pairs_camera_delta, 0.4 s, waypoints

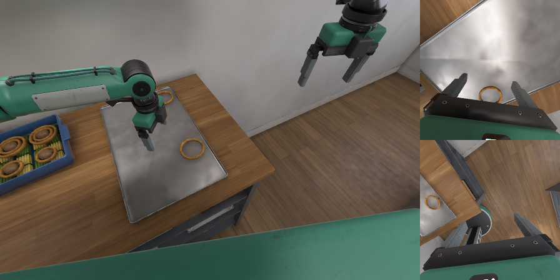R 287 -153 468, 0 60 80, 99 -11 8, 110. L -174 -20 620, -1 60 80, 20 -78 59, 103. Base. Camera 577, 0 -60 -80

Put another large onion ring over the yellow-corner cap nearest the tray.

R: position x=+1 y=+0 z=+0 | L: position x=+92 y=+7 z=+11 rotation rx=-0.1 ry=+0.3 rz=-0.3
